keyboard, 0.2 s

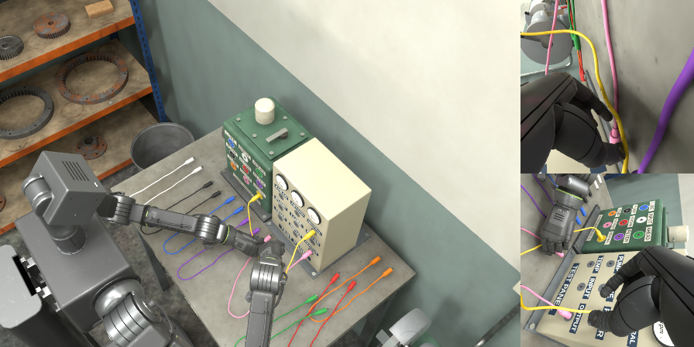R 38 1236 606, 49 84 23, -42 0 91, 9, tips 13 24 105, 13 55 105, 6 37 62, -8 34 55, -18 34 49. L -13 1458 771, 62 60 50, -63 0 78, 17, tips 13 -18 104, 13 -59 105, 6 -37 62, -8 -34 56, -17 -33 50. Base. Camera 1464, -1 81 59, 100 1 0

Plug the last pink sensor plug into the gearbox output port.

L> d1 f1 w1 q1 x5 thumb 0 -3 0 index 0 3 0
